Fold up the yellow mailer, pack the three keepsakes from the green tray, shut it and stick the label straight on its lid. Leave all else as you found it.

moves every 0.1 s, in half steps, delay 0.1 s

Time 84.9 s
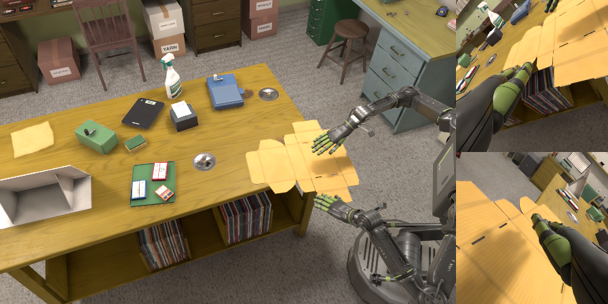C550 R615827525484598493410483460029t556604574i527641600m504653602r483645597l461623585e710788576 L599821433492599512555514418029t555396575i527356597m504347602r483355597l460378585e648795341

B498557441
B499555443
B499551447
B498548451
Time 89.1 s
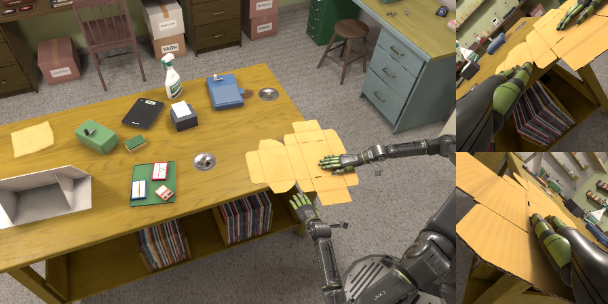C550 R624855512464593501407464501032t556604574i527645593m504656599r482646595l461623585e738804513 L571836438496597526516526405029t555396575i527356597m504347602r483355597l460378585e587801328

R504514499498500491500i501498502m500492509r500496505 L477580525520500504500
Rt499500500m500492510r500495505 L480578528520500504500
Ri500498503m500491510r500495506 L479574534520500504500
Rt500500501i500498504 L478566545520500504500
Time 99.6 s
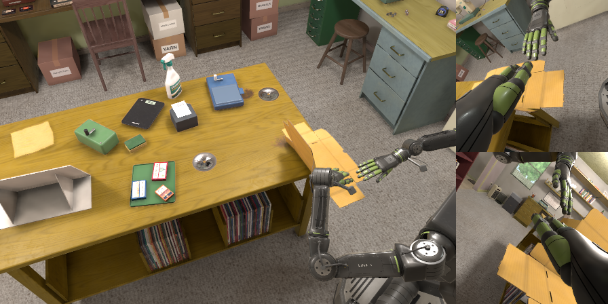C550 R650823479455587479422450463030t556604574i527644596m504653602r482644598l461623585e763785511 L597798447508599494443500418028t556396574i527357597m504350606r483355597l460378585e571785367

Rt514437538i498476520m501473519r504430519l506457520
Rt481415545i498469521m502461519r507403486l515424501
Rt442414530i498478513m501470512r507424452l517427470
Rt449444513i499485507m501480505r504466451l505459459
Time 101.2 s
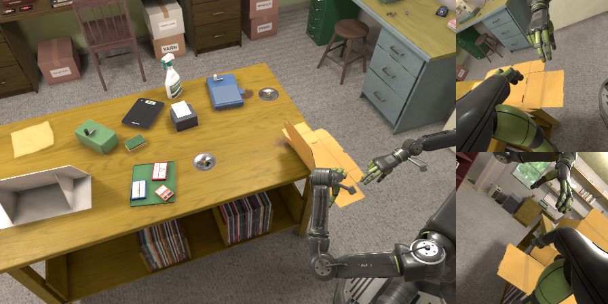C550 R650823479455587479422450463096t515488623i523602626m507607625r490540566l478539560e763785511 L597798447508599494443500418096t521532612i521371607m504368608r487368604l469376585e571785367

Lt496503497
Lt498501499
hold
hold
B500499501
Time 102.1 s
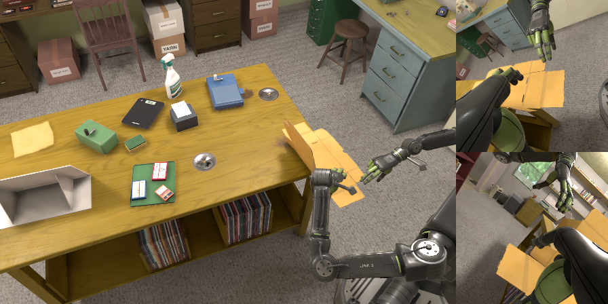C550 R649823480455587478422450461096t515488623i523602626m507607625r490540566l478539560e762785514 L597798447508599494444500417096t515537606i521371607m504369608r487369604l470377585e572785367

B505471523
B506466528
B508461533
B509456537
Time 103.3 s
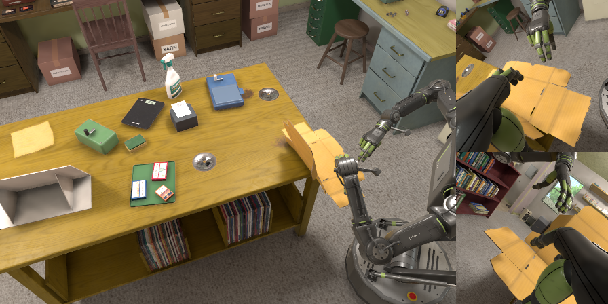C550 R651823515466587463442450436096t515488623i523602626m507607625r490540566l478539560e745785585 L614798466510599498478500402096t515537606i521371607m504369608r487369604l469376585e618785381

B515432558
B515431559
B515431558
B515433557
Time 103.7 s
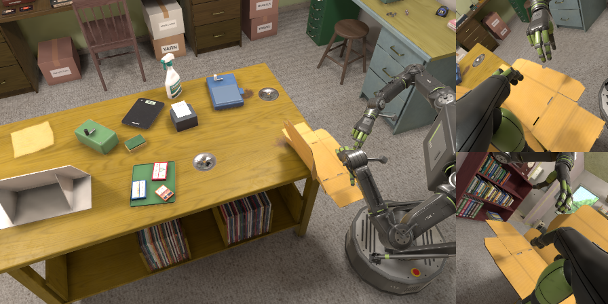C550 R646823532473586458454450427096t515488623i523602626m507607625r490540566l478539560e726785617 L619798477510599499496500400096t515537606i521371607m504369608r487369604l469376585e638785394

B515433557
B514436554
B514437553
B513442550
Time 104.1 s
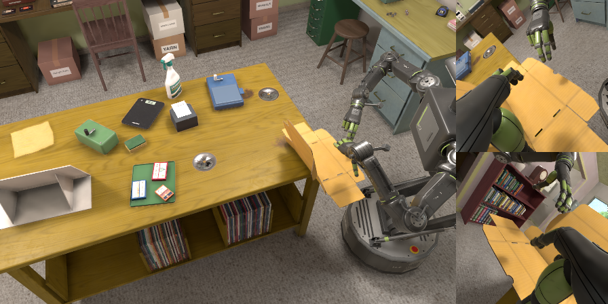C550 R638823549482586453469450419096t515488623i523602626m507607625r490540566l478539560e697785651 L622798490510599501515499401096t515537606i521371607m504369608r487369604l469376585e658785414

B512445547
B510448544
B509452541
B509456537
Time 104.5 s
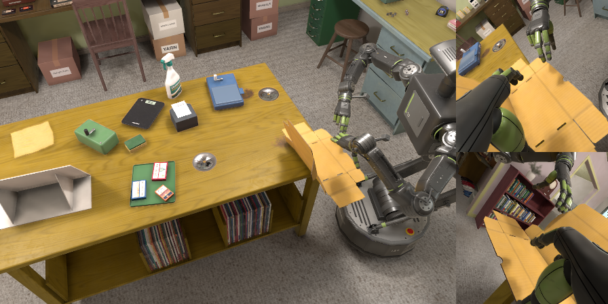C550 R631823560488586451481450416096t515488623i523602626m507607625r490540566l478539560e675785668 L622798499510599502528500404096t515537606i521371607m504369608r487369604l469376585e669785429

B508462532
B506467528
B505473523
B504479518
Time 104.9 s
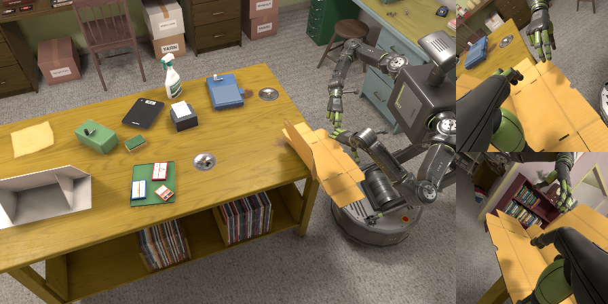C550 R625824566492586450487450415096t515488623i523602626m507607625r490540566l478539560e663785676 L622798504510599503536499407096t515537606i521371607m504369608r487369604l469376585e674785437

B503484514
B502490509
hold
hold
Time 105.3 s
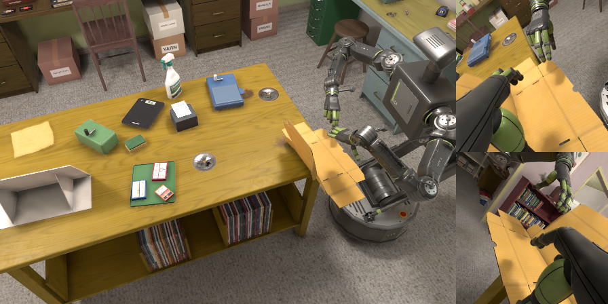C550 R623823568494586450490450414096t515488623i523602626m507607625r490540566l478539560e655785681 L622798507510599503539499408096t515537606i521371607m504369608r487369604l469376585e676785442

hold
hold
hold
hold
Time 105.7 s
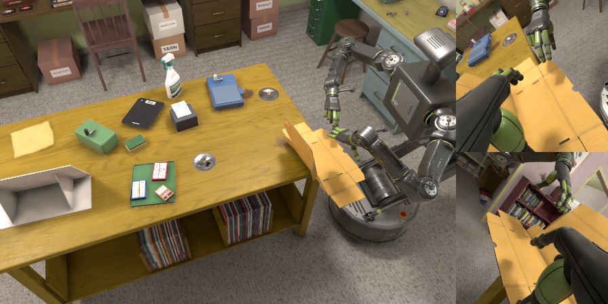C550 R623823568494587450490450414096t515488623i523602625m507607625r490540566l478539560e655785681 L622798506509599504539500408096t515537606i521371607m504369608r487369604l469376585e676785442

hold
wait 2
R503496500 L503496500
R503486500e500488500 L503486500e500488500
R500474500e500474500 L503474500e500474500
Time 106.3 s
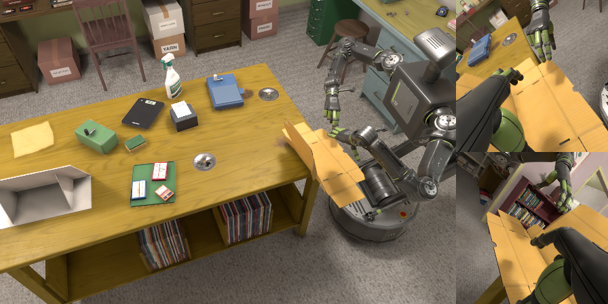C550 R623823568494587450490450414096t515488623i523602625m507607626r490540566l478539560e655785681 L622798506510599504539500408096t515537606i521371607m504369608r487369604l469376585e676785442

R500466500e500468500 L502466499e500468500
R502474499e500474500 L502474499e500474500
R503488500
R503496500
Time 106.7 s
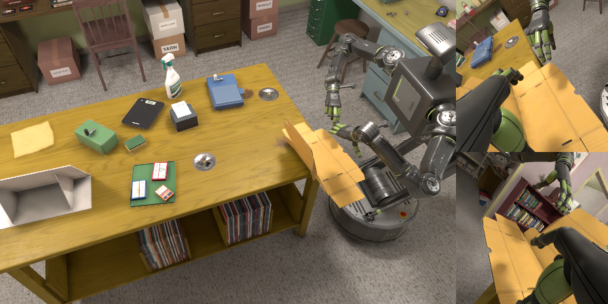C550 R623817568494586450490450414096t515488623i523602625m507607626r490540566l478539560e655779681 L622792506509599504539500408096t515537606i521371607m504369608r487369604l469376585e676780442

L503498500
hold
hold
hold
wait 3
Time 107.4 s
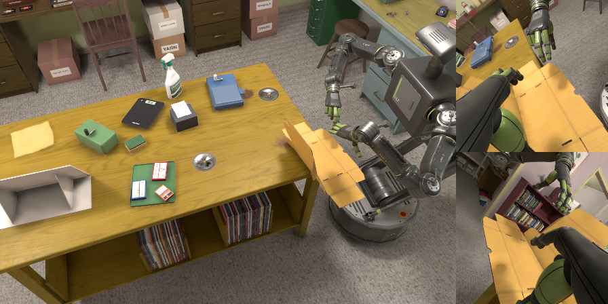C550 R623817568494587450490450414096t515488623i523603625m507607626r490540566l478539560e655779681 L622792506510599504539500408096t515537606i521371607m504369608r487369604l469376585e676779442

hold
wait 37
L476516534500500503500t500495505i500505505m500506505r500506505l501504504
L450536567498498504500
L444552576
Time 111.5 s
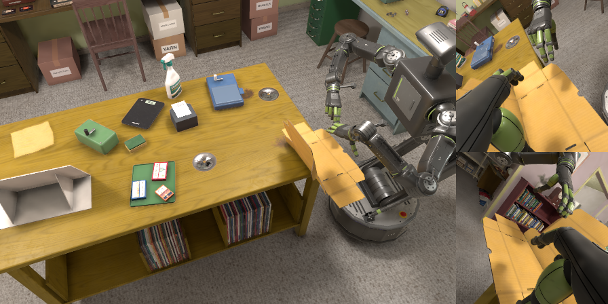C550 R623817568494587450490450414096t515488623i523604625m507607626r490540566l478539560e655779681 L618795511509600504539500408096t515534609i521373609m504372611r487372607l470379588e674780444

L447564567498498504500t500499500i500501500m500501500l500499499
L454578554500498506500t500494503i500504502m500503501
L460588543500498506500t500499500i500501500m500501500
L467596529500498506500t500497502i500503502m500502501
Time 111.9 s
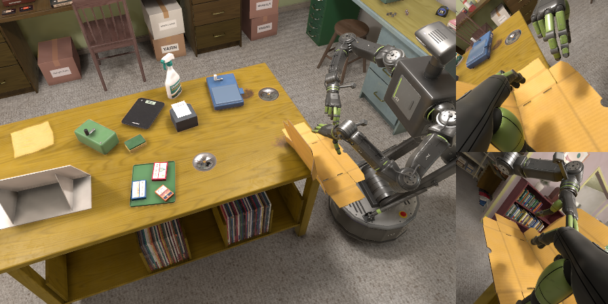C550 R623817568494586450490450414096t515488623i524604625m507607626r490540566l478539560e655779681 L606810524507600502541499409096t515530612i521377612m504376613r487375609l471380590e664787454

L475600517500498506500t500493504i500505503m500503502
L482596507500498506500t500492505
L490582501t500503499i500497499m500498500e512530508
L497562500
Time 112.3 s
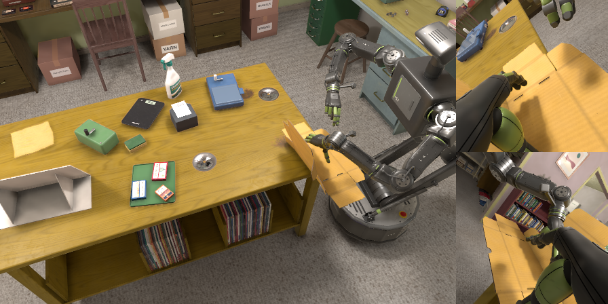C550 R623817568494586450490450414096t515488623i524604625m507607626r490540566l478539560e655779681 L601831528504600502542500409096t515523616i521382615m504379615r487375609l471380589e664796459

L502542499t500507496
L502528499
L502520499
L503514497
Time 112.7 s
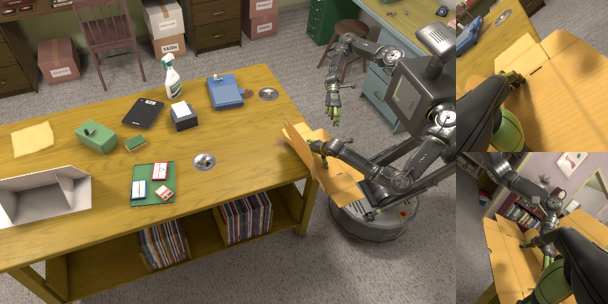C550 R623817568494586450490450414096t515488623i524604625m507607626r490540566l478539560e655779681 L600840528503600503542501409096t515531612i521376612m505375613r487375609l471380589e666800460

L503512497
Lm499501501
hold
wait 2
L502512506497504497500
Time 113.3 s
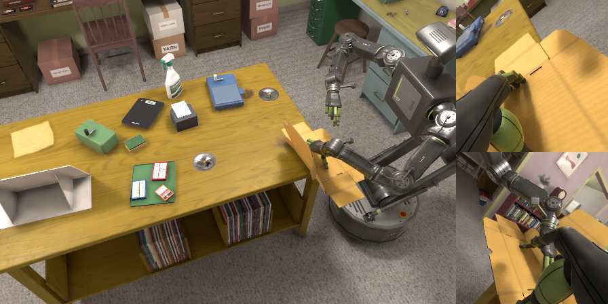C550 R623817568494586450490450414096t515488623i524604625m507607626r490540566l478539560e655779681 L600840528502600503542502409096t515531612i521376612m505375613r487375609l471380589e666800460

L502512517497508497500m498501501
L500512524497510497500
L500512524497508497500t500499501
L501512523497508497500m501502502
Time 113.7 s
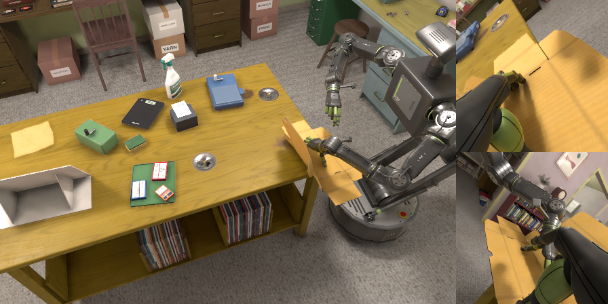C550 R623817568494586450490450414096t515488623i524604625m507607626r490540566l478539560e655779681 L599840532502600502537501407096t515531612i521376612m502375613r487375609l471380589e664800463

L500512521497510497500
L500512521499510498500t500498501
L501512523497510497500m502502502
L501512523497510497500
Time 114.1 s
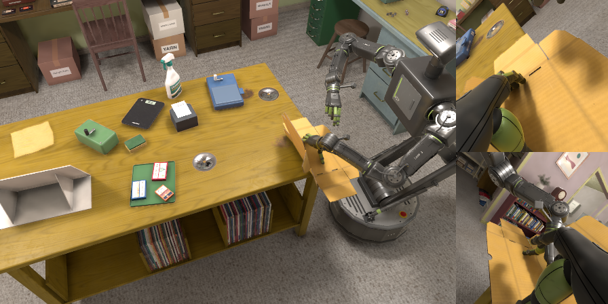C550 R623817568494586450490450414096t515488623i524604625m507607626r490540566l478539560e655779681 L598840537502600502531502405096t515532611i521376612m503376613r487375609l471380589e661801467

L503512521497512497500
L503512521497512497500
L500512521496510498500m501502503
L500510521496510498500t499497502
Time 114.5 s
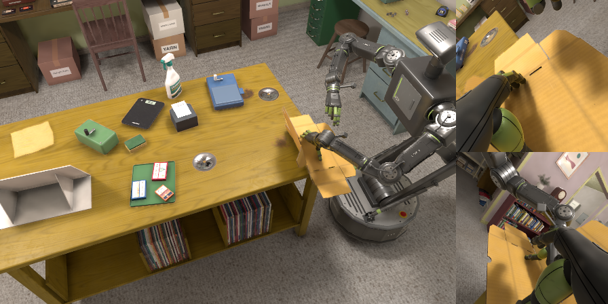C550 R623817568494586450490450414096t515488623i524604625m507607626r490540566l478539560e655779681 L597840542502600502524502403096t515531611i521376612m504375613r487375609l471380589e658800472

L501512520497510497500m501502503
L502512511m501503502
L504512502
hold
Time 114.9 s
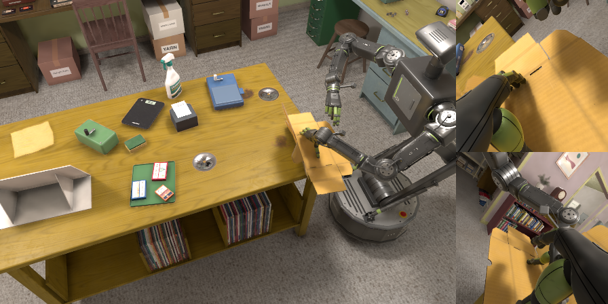C550 R623817568494586450490450414096t515488623i524604625m507607626r490540566l478539560e655779681 L597840546502600502519502402096t515531612i521376612m505374613r487375609l471380589e656800476

Lm500504502
hold
hold
hold
Lt500497502
Lm500504503
Lm500505503
hold
hold
hold
hold
Lt501497502
hold
Lt501498501m500506502
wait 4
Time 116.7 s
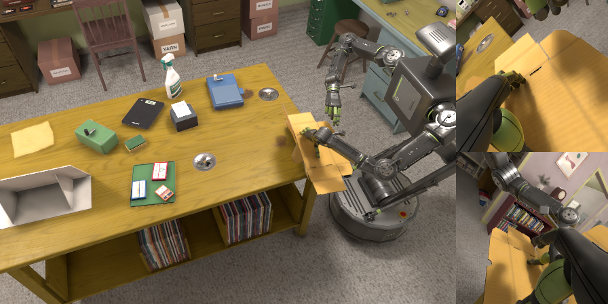C550 R623817568494586450490450414096t515488623i524604625m507607626r490540566l478539560e655779681 L597840546502600502519502402096t515531611i521376612m504375613r487375609l471380589e656800476

Lm500506504
hold
Lt500498501
hold
Lt500499501
hold
hold
Lt500499500
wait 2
Lt500500501m500506503
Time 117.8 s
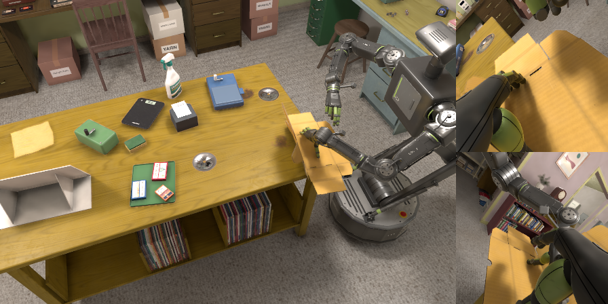C550 R623817568494586450490450414096t515488623i524604625m507607626r490540566l478539560e655779681 L597840546502600503519502402096t515531611i521376612m504376613r487375609l471380589e656800476

hold
Lt500501500
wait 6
Lt501499500
hold
hold
Re504514499 Lt500500499
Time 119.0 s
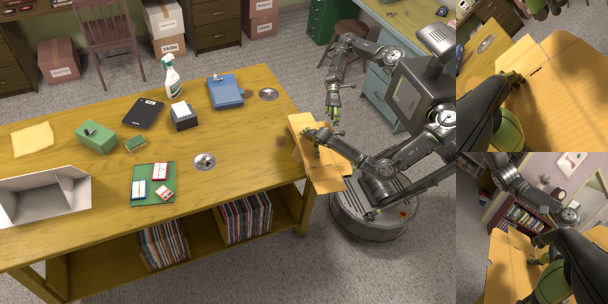C550 R623817568494586450490450414096t515488623i524604625m507607626r490540566l478539560e655779681 L597840547502600503519502402096t515532611i521376612m504376613r487375609l471380589e656800476

Re509526498
Re511532498
Re512534495 Lt500501500i500501500m500503502
Re512536495 Lt500498502i500502501m500502501
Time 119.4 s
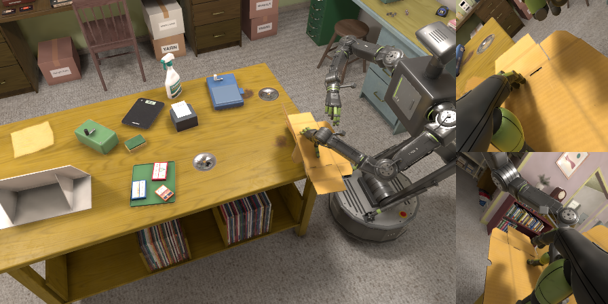C550 R623817568494586450490450414096t515488623i524604625m507607626r490540566l478539560e657783681 L597840547502600503519503402096t515532610i521376612m504376613r487375609l471380589e656800476

Re513536494 Lt500494504i500504502
Re513540491 Li500504502m500503501
Re515546487
Re517550486
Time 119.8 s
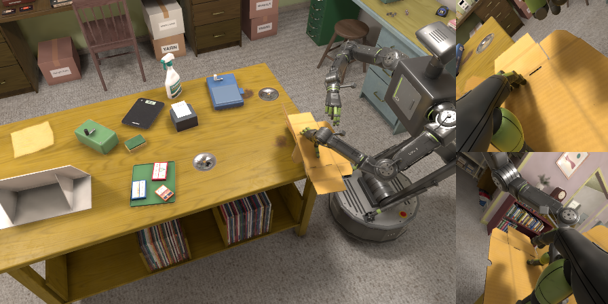C550 R623817568494586450491450414096t515488623i524604625m507607626r490540566l478539560e659792679 L597840546502600502519502402096t514530611i521379614m504375612r487375609l471380589e656800476

Re517550483 Lt501494503
Re517554477 Lt501494504
Re520558472 Li500503501
Re521560466 Lt501493505i500504502m500505503
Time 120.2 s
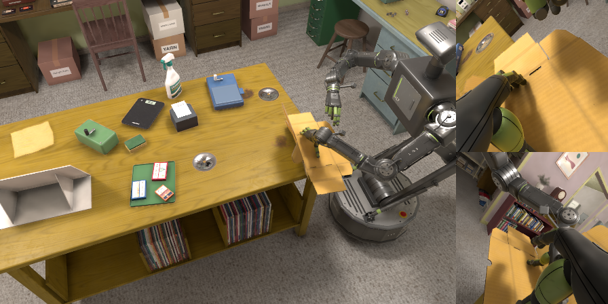C550 R623817568494586450491450414096t515488623i524604625m507607626r490540566l478539560e663803675 L597840546502600502519501402096t515530611i521379614m504375612r487375609l471380589e655800476

R508510501498502501500t500511502i500489501m500489500e535560467
R524532506493506501500i500488501m500488500e563546487 L503514497t500493504i500503502
R535546509491510502500t500510502i500489500m500489500e580524510 L503518497t500494503i500502501m500504502
R539552508490512504500t500506500i500499499 L505520496t500495503i500501501
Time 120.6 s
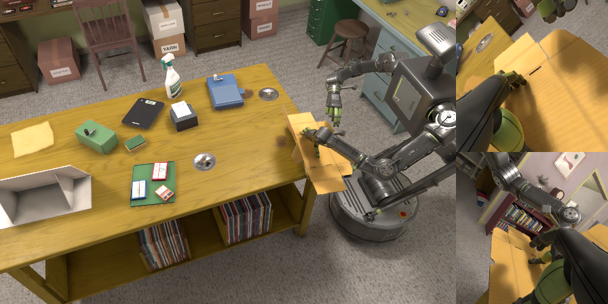C550 R625820568493585448489447416086t515495624i523595626m506598626r490540566l478539560e672815670 L597840546503600502519501402096t515530612i521379614m504374612r487375609l471380589e655800476

R538554507490512504500t500504500i500499500m500496500 L505522496t500496502
R535556507489510502500t500503500i500499500
R532556506489510502500t500504500i500496500m500497499 Li500501500m500503502
R531558505491510502500t500501500i500499500m500499500
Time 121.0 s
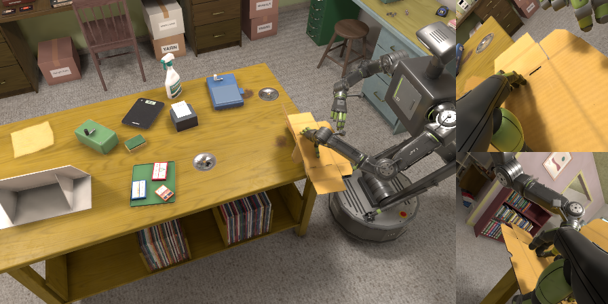C550 R635834571485579441483439422075t515502625i523591626m506592625r490540566l478539560e695818672 L597840546502600502519502402096t514531611i521379614m504375612r487375609l471380589e656800476

R530558503491510502500t500506500i500498500m500497500r500500499
R527560500489510502500t500499500i500501500m500501500r500501500 Lt501493504i500502501m500504502
R518560493489510502500m500501500 Lt501492505i500503502m500504503
R502558485491510502500m500501500r500500501
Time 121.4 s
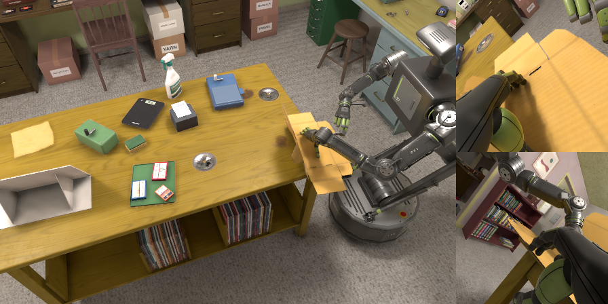C550 R640845571480575437478434428069t515506625i523589626m506590625r490540565l478539560e708820668 L597840546502600502519502402096t514531611i521379613m504375612r487375609l471380589e656800476

R489546481494508502500 Lt501491505
R479522482496504501500 Lt501492505
R473502484 Lt501494504
R471496485 Li500502501
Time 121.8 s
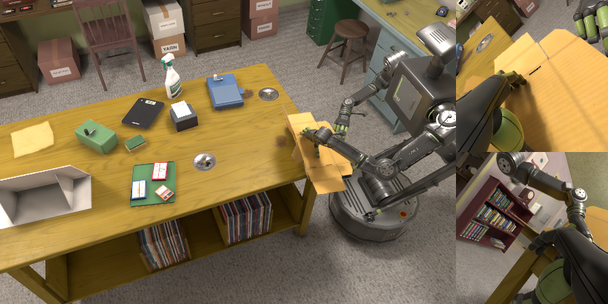C550 R639854568475571434475429434073t515503625i523590626m506591625r490540566l478539560e714827658 L597840546502600502519501402096t514530612i521379614m504374612r487375609l471380589e655800476

R475486487506500498500 Lt501495503
R484464490513502494500l500501501 Lt502495502i501501500m502503502
R490444495521502490500 Lt503496502i502500500
R495440497525500489500m499501500e433472548 Lt504496502
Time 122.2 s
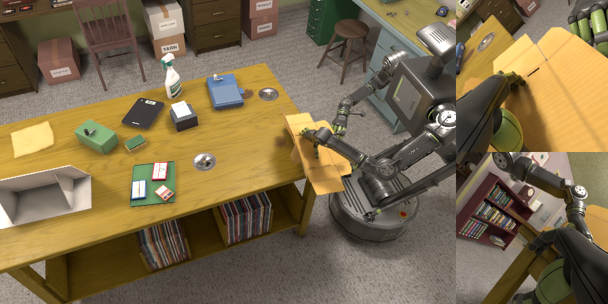C550 R635851566475573437473432432073t515503625i523590626m507590625r490540566l479538559e707826661 L596840546501600502520502402096t511531611i518380614m501375612r487375609l471380589e655800476

R493442495528504489500e453500507 Lt504494504i502501501m502503502
R488444495531506487500e460528469 Lt504491506i502503502m501504503
R479446494535508485500l500501501e438536450 Lt504490507
R472448495537508484500e406532447 Lt504491506
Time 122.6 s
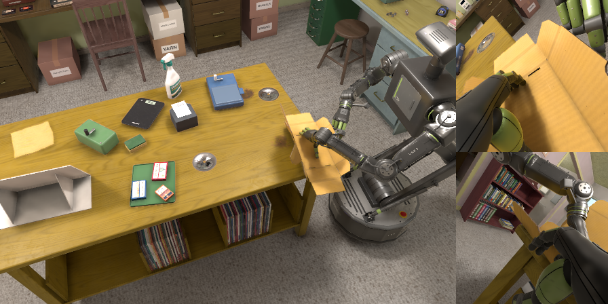C550 R634840565481586453466449421073t515503625i523590626m506591625r490540566l479539559e697826663 L596840546502600502520502402096t511531611i519379614m503375612r487375609l471380589e656800476

R467450492534508484500m500503500 Lt504492505
R460454490532508482500m500504500l500499500 Lt504494504i502502501
R453460488532510482500m499505500 Lt503495503i502501500m501504502
R446470486531510484500m499506500 Lt503496502
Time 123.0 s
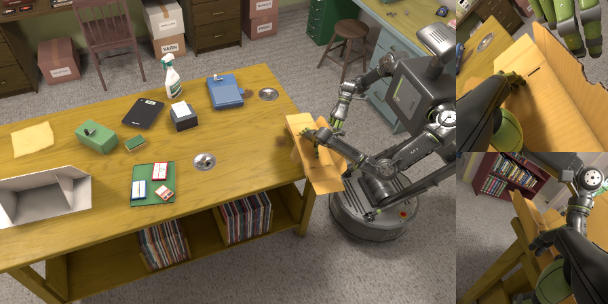C550 R628831565489597477457475413071t515503625i523590626m507587625r490540566l479540560e674830651 L596840546502600502520501402096t512531612i519380614m503374612r487375609l471380589e655800476

R439480484529510485500m499506500 Li501500500m501503502
R436494484525508486500m499506500 Lt503495503
R439508484519506489500m499506500 Lt503492505i501502502m501504503
R455514491512504492500m499506500 Lt503490506i501504502m501505503
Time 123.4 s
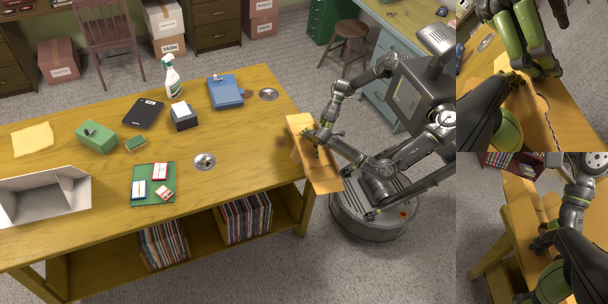C550 R617827562499600499451499413072t515503625i523590626m507589625r490540567l479539560e651825638 L596840546502600502519502402096t512531611i519379613m503375612r487375609l471380589e655800476

R473514497m498507500 Lt503491506
R484514500 Lt503492505i501503502m501505503
R483516502m497509500
R480520501m497511501 Lt503493504i501502501m501505503
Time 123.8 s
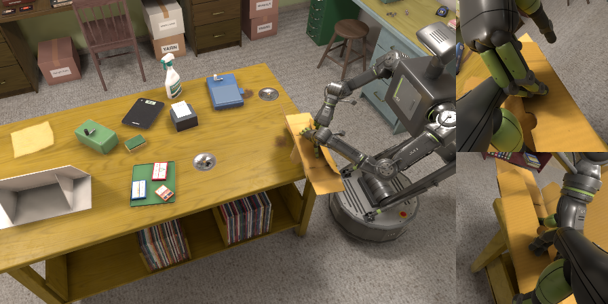C550 R611829561502600503451504413071t515503625i523590626m508587624r490540567l479539560e648824634 L596840546502600502520501402096t512530612i519379614m503374612r487375609l471380589e655800476

R480522501m496512501 Lt503495504
R483520504m496515502 Lt503496503i502501501m500504503
R484520506m495517502 Li502501501
Rm495518502
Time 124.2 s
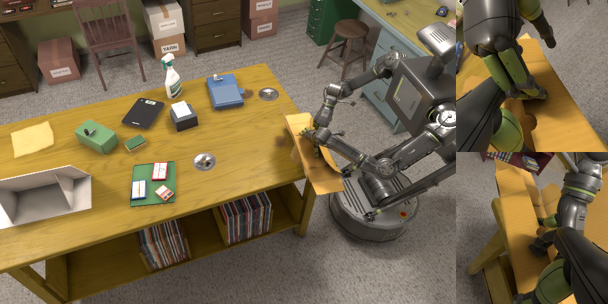C550 R610830560500600502452502412070t515503625i523590626m508584623r490540567l479539560e648824635 L596840546503600502520501402096t512531612i519379614m503374612r487375609l471380589e655800477

Rm494520502 Lt503496502i502501500m501504502
Rm494521502 Lt504497501i502500500
Rm493523502
Rm492524502 Lt504496503i502501501
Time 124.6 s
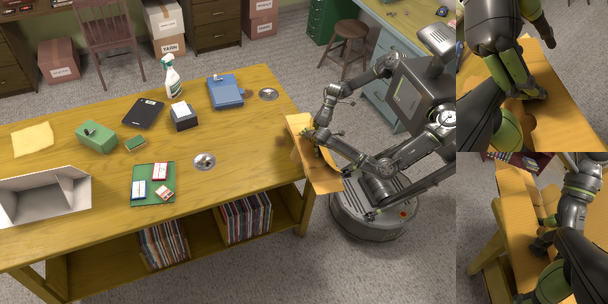C550 R610831560500600502452502412070t515503625i523590626m508584623r490540567l479539560e648824635 L596840546504600502520501402096t511531611i518379613m503374611r487375609l471380589e655800477

Rm492525501 Lt503493505i502503502m501505504
Rm491526501 Lt504491506i503504502
Rm491526501
Rm491527500 Lt504493504i503502501
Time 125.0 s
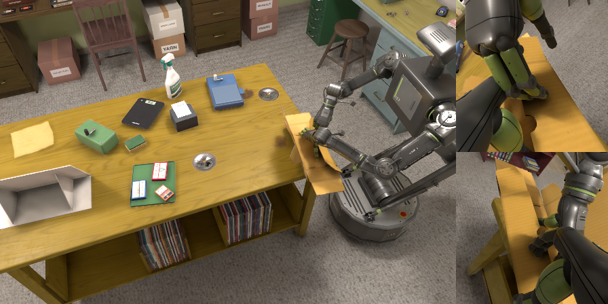C550 R610830560500600502452502412071t515503625i523590626m507585624r490540567l479539560e648824635 L596840546504600502521501402096t511530612i518379614m503374612r487375609l471380589e655800477

R484518506506508495500 Lt504495503i503501501m501505503
Rm492528499 Lt504496503
Lm500504503
Rm492529499 Lt504496503
Lt505496502i503500500
Lt505497502
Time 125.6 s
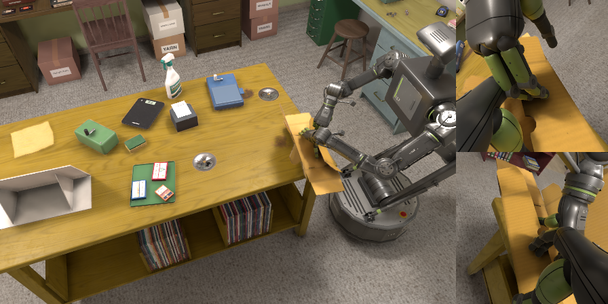C550 R610830560500600502452502412071t515503625i523590626m506587624r490540567l479539560e648824635 L596840546504600502521501402096t510531611i517379614m503374612r487375609l471380589e655800477

Rm492529498
Rm492530498
Lt505496502
hold
R483520504m492530498
R481526503 Lt505496504i504501501
R481528503 Lt505493505i504502501m501505503
